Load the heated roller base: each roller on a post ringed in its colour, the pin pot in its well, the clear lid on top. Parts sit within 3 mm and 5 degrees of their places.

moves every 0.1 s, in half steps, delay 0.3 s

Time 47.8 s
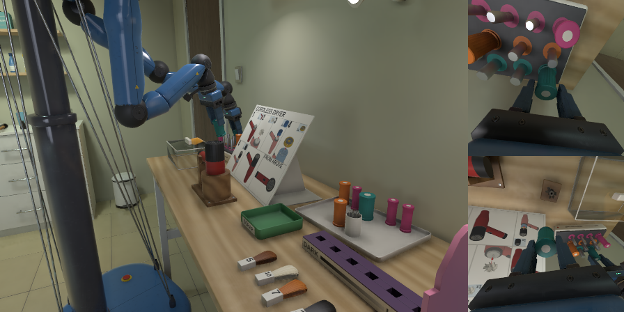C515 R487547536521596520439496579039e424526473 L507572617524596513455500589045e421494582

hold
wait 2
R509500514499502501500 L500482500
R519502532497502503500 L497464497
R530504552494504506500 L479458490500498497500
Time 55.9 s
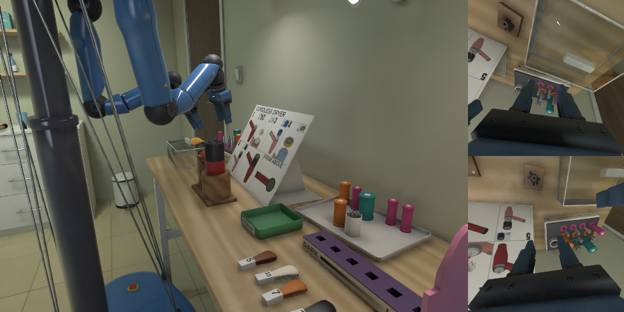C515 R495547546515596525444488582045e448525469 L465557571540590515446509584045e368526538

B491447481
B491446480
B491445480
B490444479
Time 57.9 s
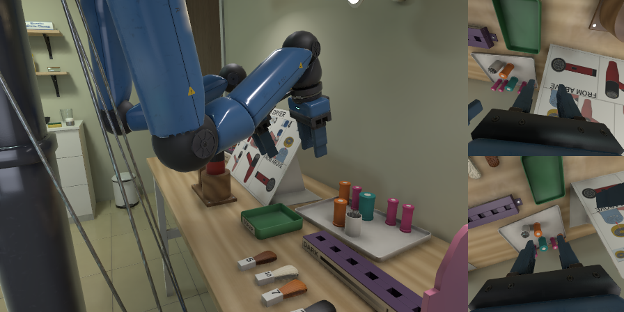C515 R551547414522596520469487594045e484525354 L528557446542590504471509595045e426526442

hold
hold
hold
hold
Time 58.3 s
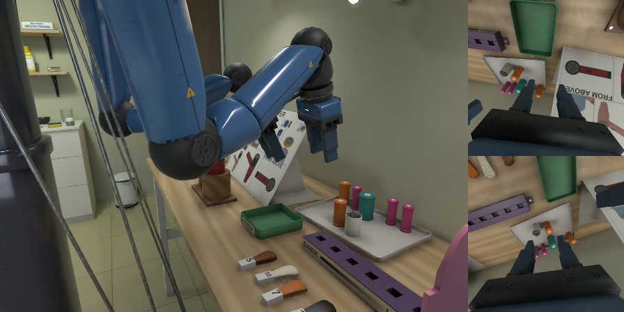C515 R553547406522596520470487595045e486525346 L531557438542590504473509596045e429526435

hold
hold
R516510507499500501500
R533524518496500501506
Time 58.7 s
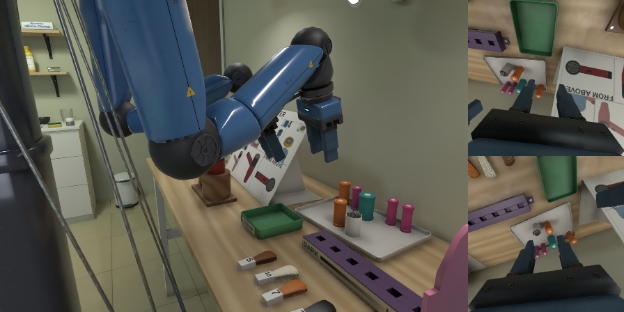C515 R553547406522596519470488595045e486525346 L531557438543590503473509596045e429526435

R553538529494498503500
R570548537492498506500
R577552542489498506500
R578554543490498504500
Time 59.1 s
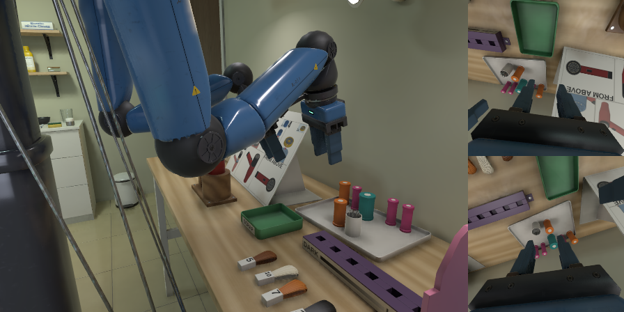C515 R556550407521596518471489595045e488524348 L531557438543590503473509596045e429526435

R578554540490498504500
R577552539490498504500
R565546536492498503500
R553540529494498503500
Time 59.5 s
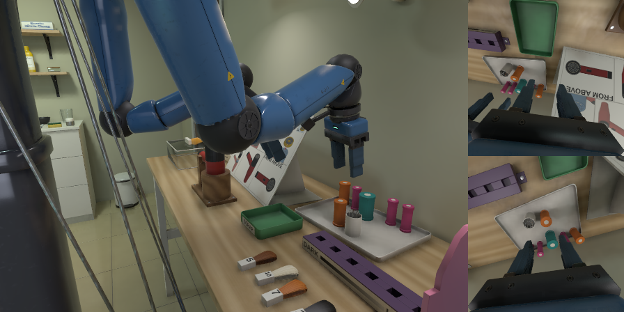C515 R573561416517598511469494595051e502518359 L531557438542590503473509596045e429526435

R533534518
R513526507
R503516500
hold
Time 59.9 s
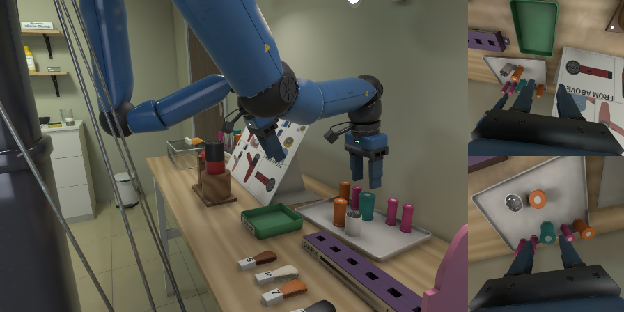C515 R588572424513599505468500595051e518506371 L531557438542590503473509596045e429526435

hold
hold
hold
hold
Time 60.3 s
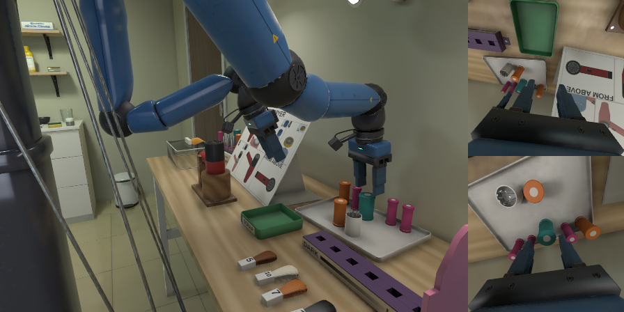C515 R589576425513599505468500595051e520504373 L531557438542590503473509596045e429526435

hold
R500500500
hold
hold
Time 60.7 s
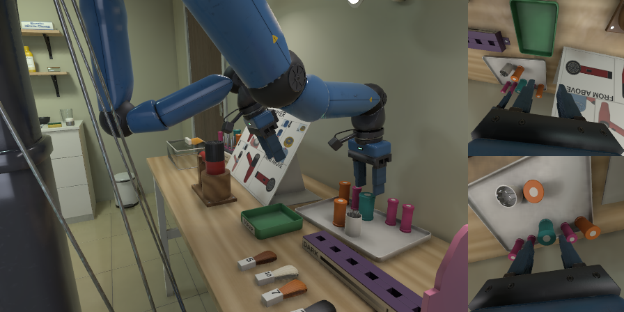C515 R589576425513599505468500595051e520504373 L531557438542590503473509596045e429526435

R497510503499500499500
R496520504
R499532501
R500538500500502500485
R500528500
R500512500
